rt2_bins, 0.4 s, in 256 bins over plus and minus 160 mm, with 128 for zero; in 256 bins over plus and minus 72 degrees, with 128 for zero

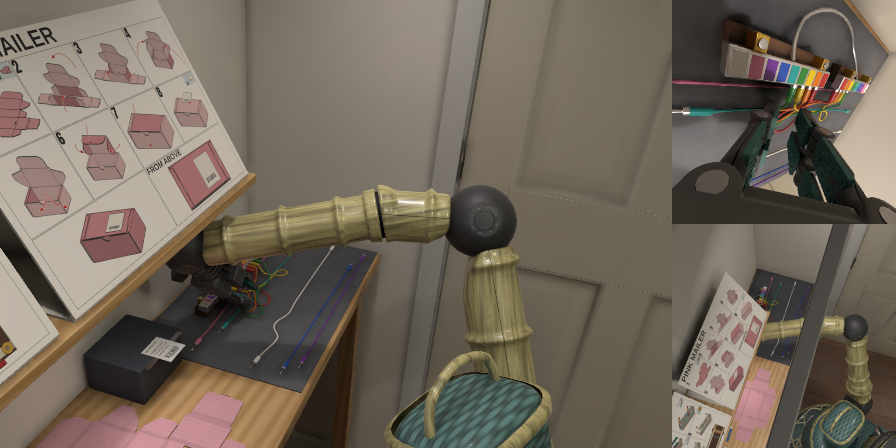R 705 -152 45, 19 -62 -76, 36 -68 64, 21. Base. Camera -118 454 763, 60 -64 -48, -70 -71 6

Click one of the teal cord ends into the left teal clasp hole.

0 122 131 139 128 128 128 132 128 128 128
